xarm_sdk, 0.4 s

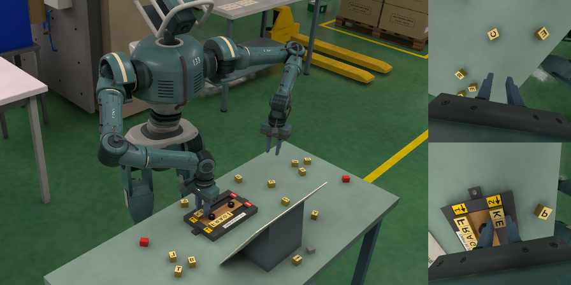R 412 -60 38, 0 1 -100, -97 -26 0, 25. L 289 328 110, 0 -1 -100, -82 -57 1, 28. Base. Camera 1587 -789 1163, -72 46 -52, 51 86 6
right.set_servo_cartesian([412.3, -59.6, 37.5, 180.0, 0.5, -74.9])
right.set_gripper_position(195)
left.set_servo_cartesian([288.6, 328.3, 109.5, 179.7, -0.5, -55.6])
left.set_gripper_position(218)
base.move(0.0, 0.0, 0.0)

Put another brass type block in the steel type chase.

right.set_servo_cartesian([412.2, -59.6, 37.2, 180.0, 0.5, -74.9])
right.set_gripper_position(272)
left.set_servo_cartesian([288.7, 328.2, 109.5, 179.7, -0.5, -55.6])
base.move(0.0, 0.1, 0.0)
